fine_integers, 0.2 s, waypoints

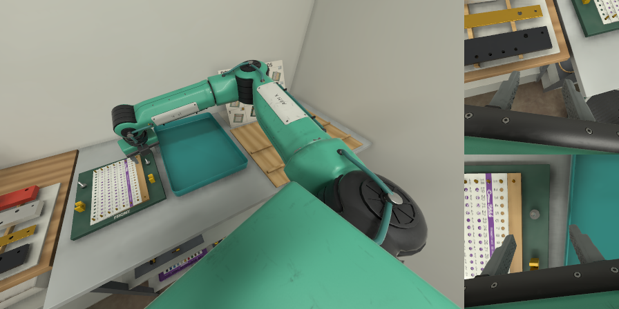R 656 -55 896, 33 0 -94, 1 -100 0, 75. L 467 433 933, 50 -35 -79, -57 -82 0, 60. Base. Head -39 46. Camera 117 -49 1346, 53 -44 -72, -63 -77 0
65569,-5539,89604,30970,218,5260,7508,46726,43296,93259,26713,-8358,9174,6002,0,0,0,-6864,8093

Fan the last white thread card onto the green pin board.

64282,-12016,89599,31124,2038,4727,7508,46713,43325,93257,26718,-8349,9170,6002,0,4,-3,-6858,8093
